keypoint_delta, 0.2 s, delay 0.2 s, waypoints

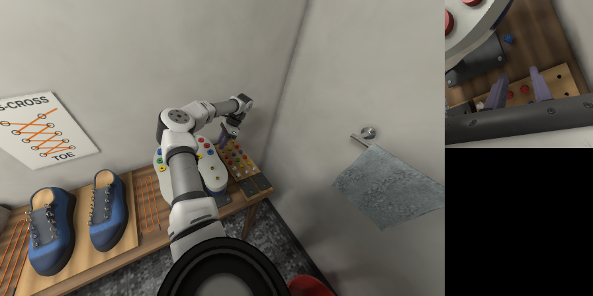R -11 545 555, -45 86 -23, -26 12 96, 36. Base. Camera 640, 0 72 70, 100 0 0

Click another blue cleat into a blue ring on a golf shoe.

R473553514492469460456459444 B500500500
